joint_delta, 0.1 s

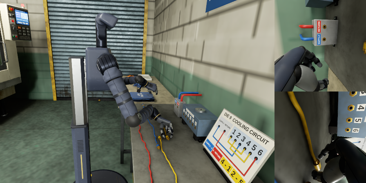R joints 22 23 -60 91 -23 -100 45, 467 -240 865, -12 -71 -70, 99 -16 0, 20, tips 15 22 125, 15 70 125, 7 44 75, -10 40 66, -22 39 60. L joints 21 41 -41 121 -1 -73 1, 537 247 1026, 42 57 -70, -81 59 0, 20, tips 15 -23 124, 15 -71 126, 6 -44 74, -10 -40 66, -22 -39 60. Torso joints 847. Base. Camera -15 -1165 1459, 26 93 -27, 97 -26 3

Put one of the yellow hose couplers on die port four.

R499498499493499504502499t500500500i500500500m500500499r500500500l500500500 L500500500500500500500499t500500500i500500500m500500500r500500500l500500500 B500500500
